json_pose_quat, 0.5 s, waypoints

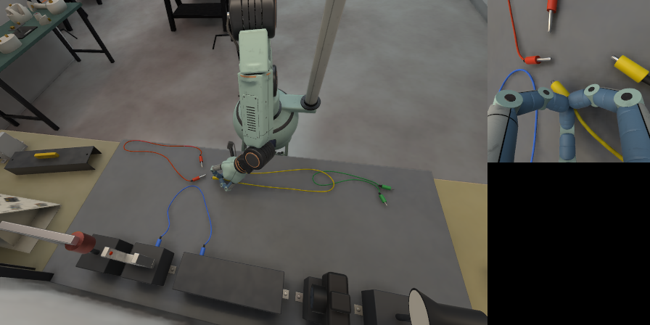R 319 -115 26, -1 -63 -77, 3 77 -63, 2, tips 0 -8 129, 10 3 132, -9 3 132. Base. Camera 683 114 753, -51 -18 -84, -18 98 -9
{"arm": {"position": [0.319, -0.115, 0.026], "rotation": [0.001, 0.013, 0.942, -0.336], "gripper": 0.002, "thumb": [0.000, -0.008, 0.129], "index": [0.010, 0.003, 0.132], "middle": [-0.009, 0.003, 0.132]}, "base": [0.000, 0.000, 0.000]}

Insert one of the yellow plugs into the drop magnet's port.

{"arm": {"position": [0.319, -0.115, 0.050], "rotation": [0.001, 0.013, 0.942, -0.337], "gripper": 0.000, "thumb": [0.000, 0.000, 0.125], "index": [-0.006, -0.003, 0.120], "middle": [0.007, -0.004, 0.120]}}
